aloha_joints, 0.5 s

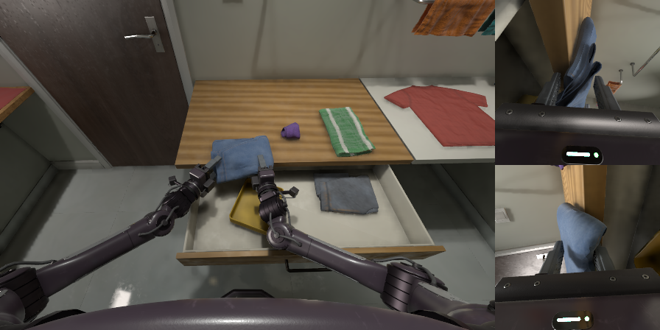R joints 20 23 -69 86 48 -20 -58, 595 -47 795, 98 13 -15, -15 -1 -99, 42. L joints 18 43 -59 90 20 5 -45, 589 110 793, 84 -52 -13, 11 -6 99, 50. Torso joints 679. Base. Head 0 52. Camera 130 1 1383, 61 0 -79, 0 -100 0
[0.315, 0.753, -1.037, 1.569, 0.340, 0.082, -0.786, 0.46, 0.348, 0.397, -1.198, 1.493, 0.837, -0.347, -1.019, 0.38, 0.679, 0.000, 0.000, 0.000, 0.002, 0.907]

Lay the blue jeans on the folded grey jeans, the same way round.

[0.327, 0.746, -1.034, 1.556, 0.327, 0.081, -0.780, 0.40, 0.352, 0.396, -1.193, 1.487, 0.826, -0.351, -1.013, 0.33, 0.679, 0.000, 0.000, 0.000, 0.002, 0.905]
